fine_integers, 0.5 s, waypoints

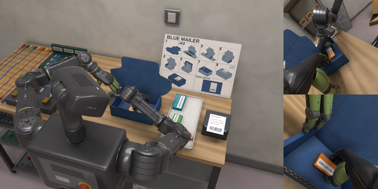R 509 -30 870, 0 -13 -99, 100 0 0, 45, tips 16 16 124, 21 76 125, 4 77 125, -12 76 121, -27 74 109. L 515 146 938, 2 -4 -100, 4 100 -4, 76, tips 15 -1 124, 21 -92 125, 4 -93 125, -12 -93 121, -27 -91 108. Base. Camera -419 -379 1868, 70 25 -67, 31 -95 -3
50875,-3047,86982,21522,21571,-1407,4530,1551,1633,12420,2132,7648,12521,447,7679,12514,-1209,7641,12139,-2710,7414,10895,51489,14597,93776,616,31185,-688,7634,1489,-144,12418,2147,-9242,12506,402,-9313,12506,-1241,-9269,12137,-2710,-9110,10848,0,0,0

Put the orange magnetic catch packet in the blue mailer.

50892,-3030,86668,21523,21595,-1406,4976,1517,1285,12420,2077,7950,12495,439,7981,12472,-1207,7941,12138,-2710,7714,10895,51444,14671,92873,606,31337,-17,7975,1459,-136,12416,2147,-9327,12505,172,-9943,12700,-1235,-9216,12135,-2780,-9364,10701,2,4,-1
